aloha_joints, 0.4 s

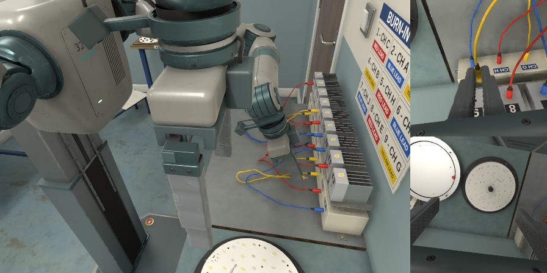R joints -22 132 31 121 -55 73 -135, 463 -332 473, 0 0 -100, 0 100 0, 128. L joints 72 16 -90 106 47 -90 91, 612 -5 162, 41 2 -91, -2 100 1, 11. Torso joints 831. Base. Camera 521 -538 720, -22 75 -62, 97 21 -9
[1.250, 0.285, -1.576, 1.846, 0.825, -1.577, 1.583, 0.09, -0.385, 2.310, 0.544, 2.113, -0.956, 1.272, -2.350, 1.00, 0.831, 0.000, 0.000, 0.000]

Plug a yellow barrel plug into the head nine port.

[1.263, 0.239, -1.565, 1.673, 0.838, -1.483, 1.460, 0.00, -0.386, 2.310, 0.544, 2.114, -0.956, 1.270, -2.349, 1.00, 0.832, 0.000, 0.000, 0.000]
